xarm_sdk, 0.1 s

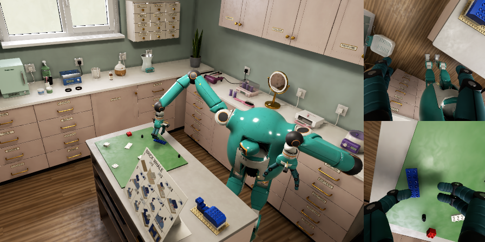R 150 -646 78, 1 0 -100, 100 -2 1, 47, tips 0 -32 129, 12 31 130, -12 31 131. L 399 184 266, 0 -1 -100, 0 -100 1, 126, tips 0 75 145, 12 -74 147, -12 -74 147. Base. Camera 1460 160 1105, -78 -38 -50, -46 89 5
right.set_servo_cartesian([150.2, -646.2, 78.4, 179.6, -0.1, 89.0])
right.set_gripper_position(314)
right.move_thumb(0.0, -32.3, 129.5)
right.move_index(11.5, 31.3, 130.3)
right.move_middle(-11.5, 31.5, 130.6)
left.set_servo_cartesian([399.0, 183.7, 265.8, 179.7, 0.0, 0.0])
left.set_gripper_position(850)
left.move_thumb(0.0, 75.1, 145.4)
left.move_index(11.5, -74.0, 146.6)
left.move_middle(-11.5, -74.0, 146.6)
base.move(0.0, 0.0, 0.0)

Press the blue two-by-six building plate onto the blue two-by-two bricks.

right.set_servo_cartesian([121.9, -660.3, 61.4, 179.9, -0.1, 89.1])
right.set_gripper_position(315)
right.move_thumb(0.0, -32.3, 129.4)
right.move_index(11.5, 31.4, 130.0)
right.move_middle(-11.5, 31.4, 131.4)
left.set_servo_cartesian([399.2, 183.5, 265.6, 179.7, 0.0, 0.0])
